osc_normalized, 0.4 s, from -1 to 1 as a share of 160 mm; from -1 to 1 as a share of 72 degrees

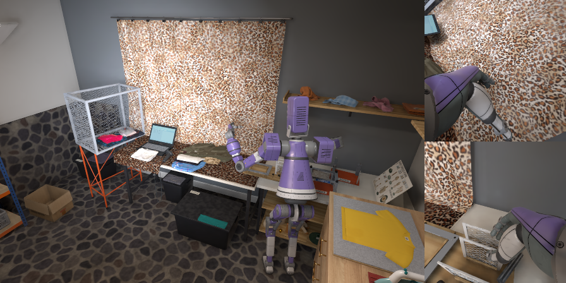R 452 -80 163, 15 40 -91, 93 -37 0, 31, tips 15 24 124, 24 70 125, 6 70 125, -10 40 66. L 559 411 458, 67 -74 -2, -74 -67 0, 96, tips 15 12 123, 21 -106 124, 4 -106 125, -13 -107 122. Base. Camera -1641 557 1340, 90 4 -43, 4 -100 1

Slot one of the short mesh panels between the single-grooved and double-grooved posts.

[0.074, 0.150, -0.148, 0.000, 0.000, -0.007, 0.54, 0.001, 0.016, -0.003, -0.003, -0.014, 0.000, 0.000, -0.018, -0.003, 0.000, 0.000, 0.000, 0.000, 0.000, 0.000, 0.000, 0.000, 0.000, -1.00, 0.000, 0.000, 0.000, 0.000, 0.000, 0.000, 0.000, 0.000, 0.000, 0.000, 0.000, 0.000, 0.000, 0.000, 0.000]
